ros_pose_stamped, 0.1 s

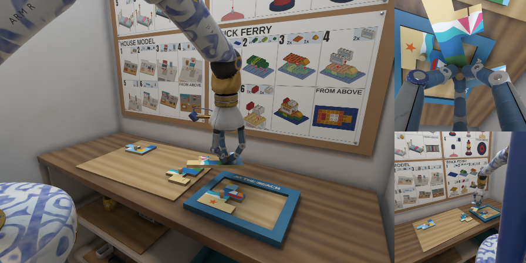R 607 98 109, 9 7 -99, 95 30 10, 8, tips 0 -13 146, 10 5 145, -10 6 146. Base. Camera 281 -382 350, 42 86 -28, 90 -44 -1
pose: {position: {x: 0.6065, y: 0.0978, z: 0.1093}, orientation: {x: 0.591, y: 0.805, z: 0.054, w: 0.016}}
gripper: {position: 0.0076}
thumb: {thumb_x: 0.0000, thumb_y: -0.0128, thumb_z: 0.1456}
index: {index_x: 0.0096, index_y: 0.0055, index_z: 0.1453}
middle: {middle_x: -0.0101, middle_y: 0.0055, middle_z: 0.1459}
base: {forward: 0.0000, left: 0.0000, turn_left: 0.000}

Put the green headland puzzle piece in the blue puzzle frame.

pose: {position: {x: 0.6201, y: 0.0740, z: 0.1091}, orientation: {x: 0.522, y: 0.851, z: 0.055, w: 0.011}}
gripper: {position: 0.0000}
thumb: {thumb_x: 0.0000, thumb_y: 0.0028, thumb_z: 0.1367}
index: {index_x: -0.0083, index_y: -0.0046, index_z: 0.1334}
middle: {middle_x: 0.0087, middle_y: -0.0074, middle_z: 0.1330}
